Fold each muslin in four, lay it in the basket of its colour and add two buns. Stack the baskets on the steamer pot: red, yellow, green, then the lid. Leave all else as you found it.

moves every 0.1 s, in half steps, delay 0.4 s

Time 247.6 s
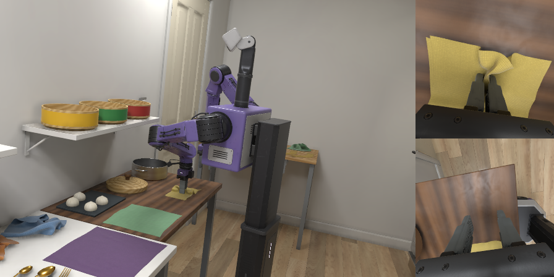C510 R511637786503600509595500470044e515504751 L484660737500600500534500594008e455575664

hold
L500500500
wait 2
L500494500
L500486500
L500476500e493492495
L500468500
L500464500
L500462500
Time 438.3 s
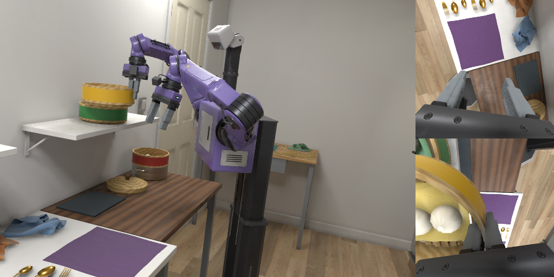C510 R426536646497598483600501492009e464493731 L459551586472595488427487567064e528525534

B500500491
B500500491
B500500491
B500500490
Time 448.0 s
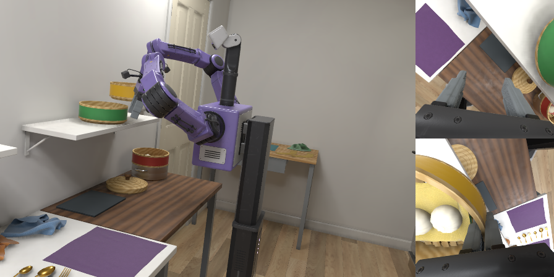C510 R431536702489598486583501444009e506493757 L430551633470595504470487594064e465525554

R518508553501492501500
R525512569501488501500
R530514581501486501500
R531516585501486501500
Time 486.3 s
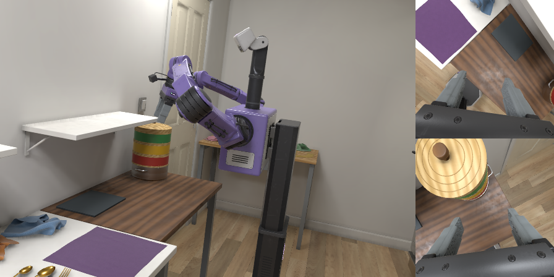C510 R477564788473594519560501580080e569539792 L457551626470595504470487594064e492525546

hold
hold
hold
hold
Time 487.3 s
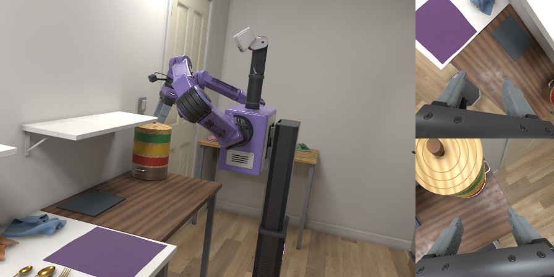C510 R478564788475595519561500579080e569540792 L457551626470595504470487594064e492525546

done
